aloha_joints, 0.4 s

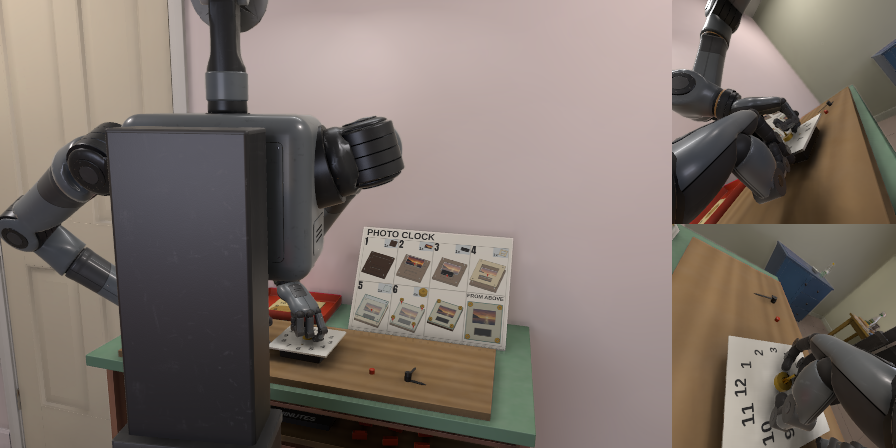R joints 91 17 -128 72 -54 74 12, 400 -58 872, 0 0 -100, -75 -66 0, 19, tips 17 22 108, 26 71 109, 6 44 75, -13 40 67. L joints 26 62 -85 108 27 23 9, 378 35 873, 16 -60 -79, -20 76 -62, 0, tips 23 -44 81, 23 -47 124, 6 -44 75, -13 -40 66. Torso joints 774. Base. Camera -789 -277 1406, 97 12 -21, 13 -99 1
[0.456, 1.076, -1.491, 1.886, 0.464, 0.406, 0.158, 0.00, 0.023, -0.044, 0.081, 0.023, -0.047, 0.124, 0.006, -0.044, 0.075, -0.013, -0.040, 0.066, 1.587, 0.293, -2.236, 1.262, -0.936, 1.299, 0.216, 0.20, 0.017, 0.022, 0.108, 0.026, 0.071, 0.109, 0.006, 0.044, 0.075, -0.013, 0.040, 0.067, 0.774, 0.000, 0.000, 0.000]

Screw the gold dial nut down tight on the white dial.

[0.456, 1.076, -1.491, 1.887, 0.464, 0.406, 0.158, 0.00, 0.023, -0.044, 0.081, 0.023, -0.046, 0.124, 0.006, -0.044, 0.075, -0.013, -0.040, 0.066, 1.611, 0.259, -2.244, 1.279, -0.996, 1.306, 0.152, 0.20, 0.017, 0.021, 0.108, 0.027, 0.071, 0.110, 0.006, 0.044, 0.075, -0.013, 0.040, 0.067, 0.774, 0.000, 0.000, 0.000]
